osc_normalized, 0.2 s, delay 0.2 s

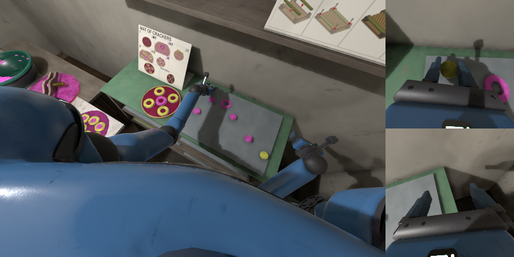R 443 -460 159, 73 -34 -59, -43 -91 0, 94. L 752 52 62, 76 -34 -55, -42 -91 0, 42. Camera 89 15 772, 41 11 -91, 25 -97 0

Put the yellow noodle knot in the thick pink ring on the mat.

[0.000, 0.000, 0.000, 0.000, 0.000, 0.000, -1.00, 0.000, 0.000, 0.000, 0.000, 0.000, 0.000, 0.12]
